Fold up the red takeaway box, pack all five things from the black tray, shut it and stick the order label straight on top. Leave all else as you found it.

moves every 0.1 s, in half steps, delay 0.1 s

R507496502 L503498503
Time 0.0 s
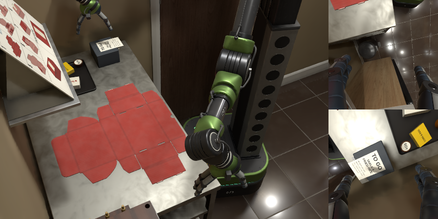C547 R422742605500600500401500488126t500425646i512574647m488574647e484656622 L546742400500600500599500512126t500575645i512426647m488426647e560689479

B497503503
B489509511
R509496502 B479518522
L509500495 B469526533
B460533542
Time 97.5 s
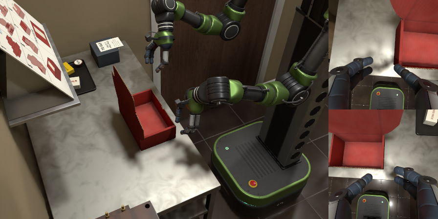C547 R493737537465591476445500584044t500469645i512530646m488530647e572730594 L521755470467593484457500590043t500531646i512471646m488470647e621731495

L583598531509500479500
L586596532511500478500
L588592534511500478500
L589590536511498478500
L594586539509498479500
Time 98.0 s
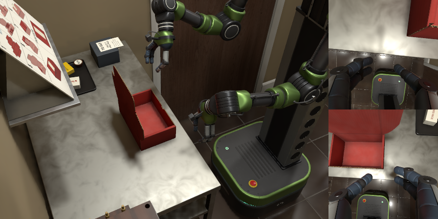C547 R493737537465591476445500584044t500469645i512530646m488530647e572730594 L539776477482598491456501590043t500531646i512471646m488470647e634735500

L596582540509498479500
L598578541509500479500
L598574541511500478500
L601572543511500478500
L603568544510498476500
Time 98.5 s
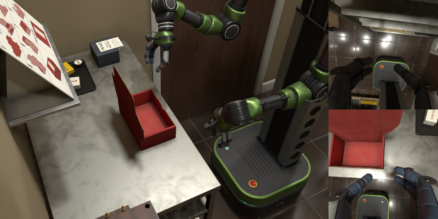C547 R493737537465591476445500584044t500469645i512530646m488530647e572730594 L561794486498600498456501590043t500531646i512471646m488470647e648736506

L608564545508498477500
L608560545509498479500
L610556546511500478500
L610554546511500478500
L613550548511500478500
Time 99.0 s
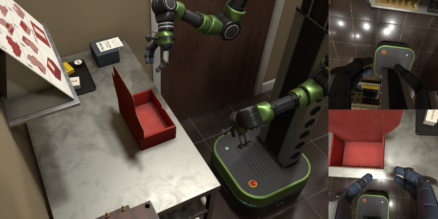C547 R493737537465591476445500584044t500469645i512530646m488530647e572730594 L584808496514599505455502589043t500531646i512471646m488470647e660736512

L613546550509498479500
L614540552509498479500
L616536551509498479500
L618534551511500478500
L611530548511500478500
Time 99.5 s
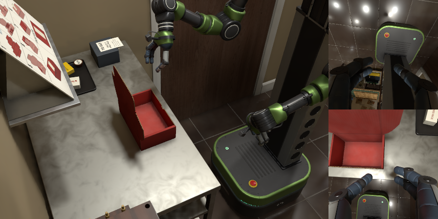C547 R493737537465591476445500584044t500469645i512530646m488530647e571730594 L609817507530595512454503589043t500531646i512471646m488470647e673733518

L578520535
hold
L512502505
hold
hold
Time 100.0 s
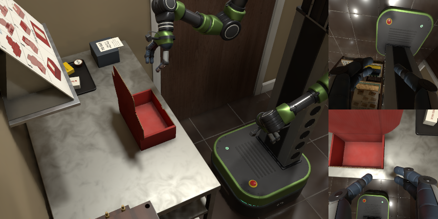C547 R493737537465591476445500584044t500469645i512530646m488530647e571730594 L622820513537591516455503589043t500531646i512471646m488470647e679731521

hold
L500500500
hold
hold
L500500500 B502498500
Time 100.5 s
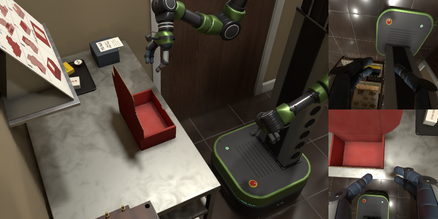C547 R493737537465591476445500584044t500469645i512530646m488530647e571730594 L622821513537591516455503589043t500531646i512471646m488470647e679731521

B507492502
B514483505
B521474508
B528467510
B534460511
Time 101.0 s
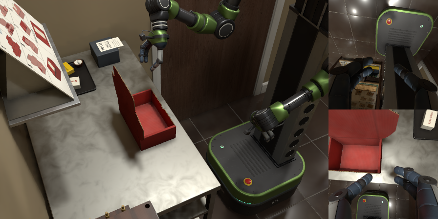C547 R485737538465590476444500583044t500469645i512530646m488530647e564730596 L614821516537592517453503588043t500531646i512471646m488470647e672731525

B539454513
B543450514
B544449515
B545448515
B544449515
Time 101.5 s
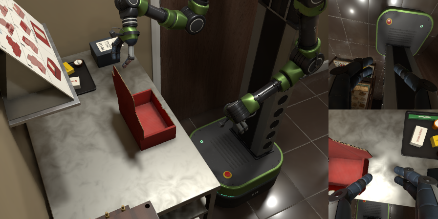C547 R455737544466591474440500580044t500469645i512530646m488530647e534730605 L585821528536591518449503586043t500531646i512471646m488470647e645731538

B542452514
B537456513
B533461511
B527468509
B520476507
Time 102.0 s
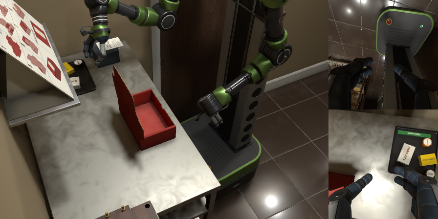C547 R428737547468591473436501577044t500469645i512530646m488530647e502730612 L559821538536591520445503584043t500531646i512471646m488470647e617731551

B513485505
B506493502
hold
hold
hold
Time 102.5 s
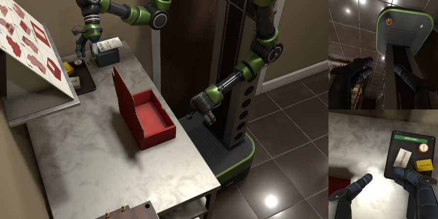C547 R422737548468591472435500576044t500469645i512530646m488530647e493730614 L553821540535591520444503583043t500531646i512471646m488470647e609731555

hold
hold
hold
hold
hold
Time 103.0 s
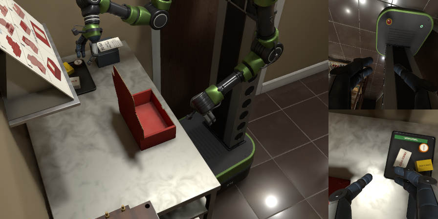C547 R422737548468591472435500576044t500469645i512530646m488530647e493730614 L553821539535591520444503583043t500531646i512471646m488470647e609731554

R497508503502490524500t500495500i500504500m500505500
R489518507506480546500t500487500i500513500m500513500
R484526509511472563500t500487500i500513500m500513500
R482528509516468564500
R482528509521462561500
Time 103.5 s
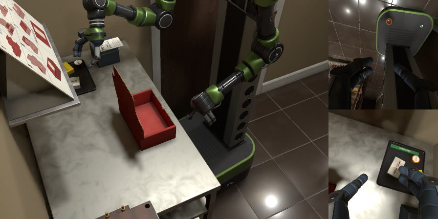C547 R419740548449581471429479568067t500457645i512541646m488541647e499732616 L553821539535591520444503583043t500531646i512471646m488470647e609731555

R482528509526458557500
R482526509531456554500
R480526510537456550500
R480526510539454545500
R480526510540454541500
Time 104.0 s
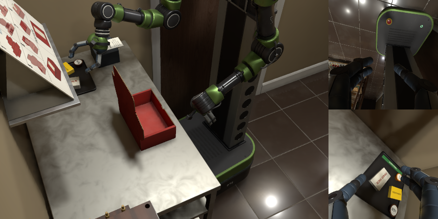C547 R414746550429561466430438535071t500455645i512544646m488544646e507734620 L553821539535591520444503583043t500531646i512471646m488470647e609731554

R480524510542452538500
R480524510545452535500
R480524510546450533500
R480524510547450529500
R480522510549450526500
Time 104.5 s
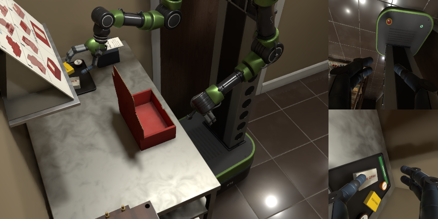C547 R409752552427554458446417487071t500455645i512544646m488544646e507734620 L553821539535591520444503583043t500531646i512471646m488470647e609731554

R478522510550450524500
R478520510551450521500
R477522508552450517500
R477520508553450512500
R477520508554450508500
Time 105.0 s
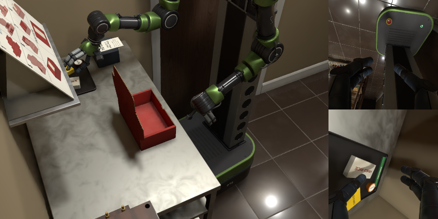C547 R404757554436560452474424440071t500455645i512544646m488544646e504734618 L553821539535591520444503583043t500531646i512471646m488470647e609731555

R479520508557452503500
R479520506558452499500
R478518504558456492500
R478516504558458484500
R480514503559464473500
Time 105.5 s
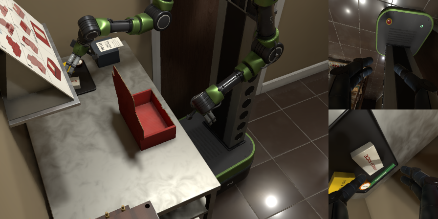C547 R399762555452579461503457410071t500455645i512544646m488544646e495730611 L553821539535591520444503583043t500531646i512471646m488470647e609731555

R480514501559468467500
R482512501558472461500
R482512501554476462500
R490506501538484473500
hold
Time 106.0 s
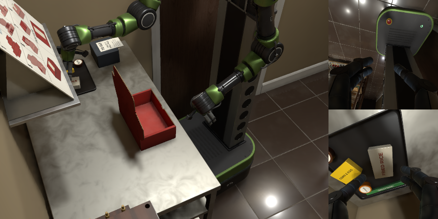C547 R395766556482598492519495402071t500455645i512544646m488544646e479719597 L553821539535591520444503583043t500531646i512471646m488470647e609731555

hold
hold
hold
R503526497
R506552492
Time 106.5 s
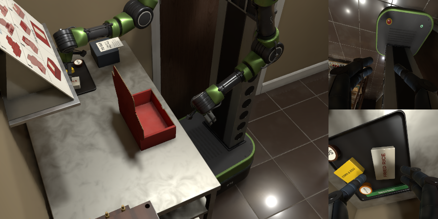C547 R395766556485599496521500402071t500455645i512544646m488544646e475715594 L553821540535591520444503583043t500531646i512471646m488470647e609731555

R508560492
R507548496
R504536501
R502530501
R502520501
